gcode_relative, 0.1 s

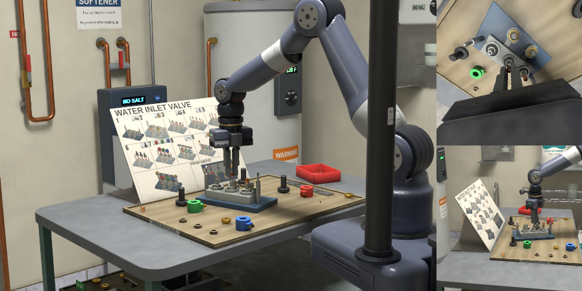R 515 195 105, 0 0 -100, -9 -100 0, 10. Base. Camera -988 910 501, 90 -40 -19, -41 -91 -2

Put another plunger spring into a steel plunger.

G91 G1 X0.1 Y0.0 Z-1.9 A0.0 B0.0 C0.0 S7.7
